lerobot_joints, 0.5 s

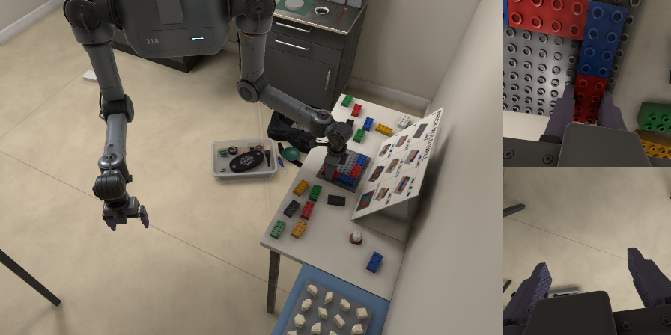R joints 7 0 -6 94 2 -101 4, 469 -206 119, 0 0 -100, 0 -100 0, 94. L joints -5 -6 52 96 -7 -87 10, 253 513 27, 0 0 -100, 82 -57 0, 30. Torso joints 659. Base. Camera 1117 142 1193, -62 5 -79, 9 100 -1
{"right_j1.pos": 6.6, "right_j2.pos": -0.3, "right_j3.pos": -5.9, "right_j4.pos": 94.5, "right_j5.pos": 1.8, "right_j6.pos": -101.1, "right_j7.pos": 4.2, "right_grip.pos": 100, "left_j1.pos": -5.4, "left_j2.pos": -6.5, "left_j3.pos": 52.2, "left_j4.pos": 96.1, "left_j5.pos": -6.8, "left_j6.pos": -87.5, "left_j7.pos": 9.7, "left_grip.pos": 32, "t1.pos": 658.9, "forward.pos": 0.0, "left.pos": 0.0, "turn_left.pos": 0.0}

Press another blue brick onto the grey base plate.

{"right_j1.pos": 6.6, "right_j2.pos": -0.3, "right_j3.pos": -5.9, "right_j4.pos": 94.4, "right_j5.pos": 1.8, "right_j6.pos": -101.0, "right_j7.pos": 4.2, "right_grip.pos": 100, "left_j1.pos": -5.5, "left_j2.pos": -6.3, "left_j3.pos": 52.0, "left_j4.pos": 96.3, "left_j5.pos": -6.7, "left_j6.pos": -87.9, "left_j7.pos": 9.8, "left_grip.pos": 48, "t1.pos": 659.4, "forward.pos": 0.0, "left.pos": -0.2, "turn_left.pos": 0.0}
